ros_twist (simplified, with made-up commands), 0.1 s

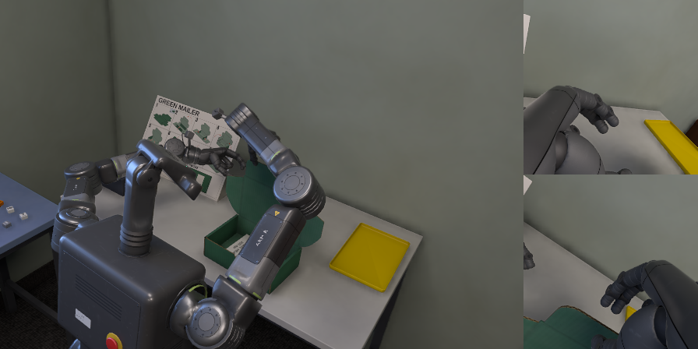R 590 54 325, 17 0 -99, 99 0 17, 31, tips 15 23 124, 24 70 125, 6 70 125, -10 40 67, -21 39 60. L 660 188 193, 7 -91 -40, -98 0 -17, 49, tips 15 -14 124, 24 -79 126, 6 -79 125, -10 -40 66, -22 -39 60. Base. Camera -464 -601 1016, 73 45 -52, 57 -81 10

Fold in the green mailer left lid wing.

right_twist: {linear: {x: -0.004, y: 0.000, z: -0.099}, angular: {x: 0.00, y: 0.00, z: 0.00}}
right_gripper: {position: 0.031}
right_thumb: {thumb_x: 0.000, thumb_y: 0.000, thumb_z: 0.000}
right_index: {index_x: 0.000, index_y: 0.000, index_z: 0.000}
right_middle: {middle_x: 0.000, middle_y: 0.000, middle_z: 0.000}
right_ring: {ring_x: 0.000, ring_y: 0.000, ring_z: 0.000}
right_little: {little_x: 0.000, little_y: 0.000, little_z: 0.000}
left_twist: {linear: {x: -0.029, y: -0.055, z: 0.000}, angular: {x: 0.00, y: 0.00, z: 0.00}}
left_gripper: {position: 0.050}
left_thumb: {thumb_x: 0.000, thumb_y: 0.000, thumb_z: 0.000}
left_index: {index_x: 0.000, index_y: 0.000, index_z: 0.000}
left_middle: {middle_x: 0.000, middle_y: 0.000, middle_z: 0.000}
left_ring: {ring_x: 0.000, ring_y: 0.000, ring_z: 0.000}
left_little: {little_x: 0.000, little_y: 0.000, little_z: 0.000}
cmd_vel: {linear: {x: 0.000, y: 0.000}, angular: {z: 0.00}}
